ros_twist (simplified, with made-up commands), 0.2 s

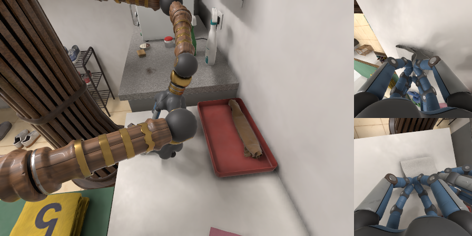R 612 -140 876, -46 24 -85, 54 84 -6, 5, tips 0 -12 175, 12 -3 174, 4 13 174, -12 2 175. L 591 -58 878, -31 -36 -88, 36 81 -46, 4, tips 0 12 175, 11 -3 174, 0 -11 175, -11 2 175. Base. Camera 834 -444 1419, -26 62 -74, 94 33 -5

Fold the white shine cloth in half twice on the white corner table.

right_twist: {linear: {x: 0.046, y: 0.013, z: -0.041}, angular: {x: -0.07, y: 0.23, z: -0.01}}
right_gripper: {position: 0.000}
right_thumb: {thumb_x: 0.000, thumb_y: 0.000, thumb_z: 0.000}
right_index: {index_x: 0.000, index_y: 0.000, index_z: 0.000}
right_middle: {middle_x: 0.000, middle_y: 0.000, middle_z: 0.000}
right_ring: {ring_x: 0.000, ring_y: 0.000, ring_z: 0.000}
left_twist: {linear: {x: 0.045, y: 0.011, z: -0.044}, angular: {x: -0.04, y: 0.23, z: 0.01}}
left_gripper: {position: 0.000}
left_thumb: {thumb_x: 0.000, thumb_y: 0.000, thumb_z: 0.000}
left_index: {index_x: 0.000, index_y: 0.000, index_z: 0.000}
left_middle: {middle_x: 0.000, middle_y: 0.000, middle_z: 0.000}
left_ring: {ring_x: 0.000, ring_y: 0.000, ring_z: 0.000}
cmd_vel: {linear: {x: 0.000, y: 0.000}, angular: {z: 0.00}}
